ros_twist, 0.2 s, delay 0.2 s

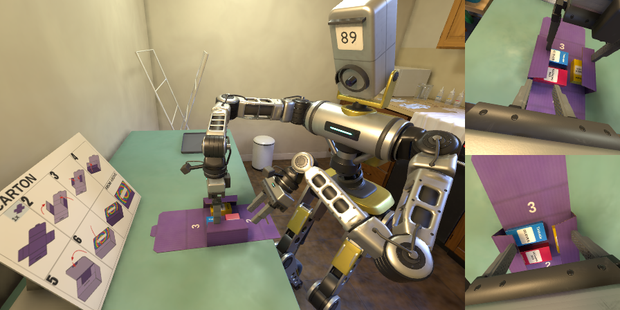R 498 -127 67, 0 0 -100, -41 -91 0, 110. L 421 -29 75, 59 -26 -76, -40 -92 0, 41. Base. Camera 777 364 526, -51 -74 -44, -83 56 3

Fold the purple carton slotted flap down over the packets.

right_twist: {linear: {x: 0.000, y: 0.000, z: 0.000}, angular: {x: 0.00, y: 0.00, z: 0.00}}
right_gripper: {position: 0.110}
left_twist: {linear: {x: -0.185, y: -0.003, z: -0.076}, angular: {x: -0.01, y: 0.00, z: 0.01}}
left_gripper: {position: 0.066}
cmd_vel: {linear: {x: 0.000, y: 0.000}, angular: {z: 0.00}}
